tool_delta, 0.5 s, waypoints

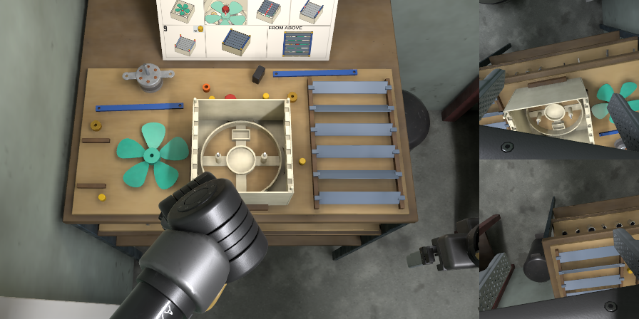R 350 762 85, 0 100 0, -100 0 -8, 110. L -41 743 111, -1 100 0, -91 0 41, 110. Base. Camera 1045, 1 95 31, 100 -1 0

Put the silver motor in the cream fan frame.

R500500500 L467455589500499572500
